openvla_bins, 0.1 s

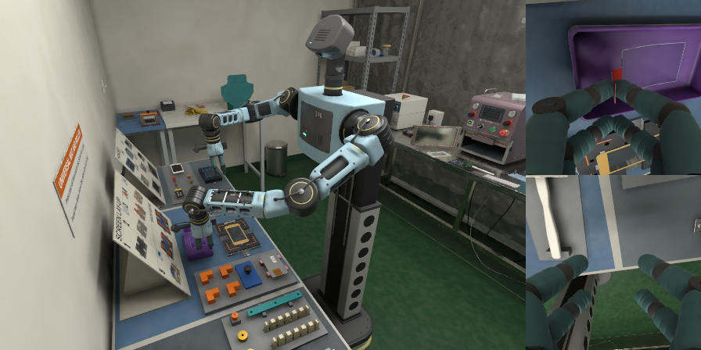R -194 -24 1303, 10 88 47, -26 -43 86, 42, tips 19 -29 131, 19 29 131, -19 29 131, -19 -29 131. L -202 230 1014, -4 71 71, -30 -68 67, 0, tips 19 6 131, 19 -6 130, -19 -6 130, -19 6 130. Base. Camera 708, -1 -89 -45

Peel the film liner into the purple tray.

128 128 128 128 128 128 96 128 128 128 128 128 128 128 128 128 128 128 128 128 128 128 128 128 128 0 128 132 130 128 124 130 128 123 130 128 133 130 128 128 128
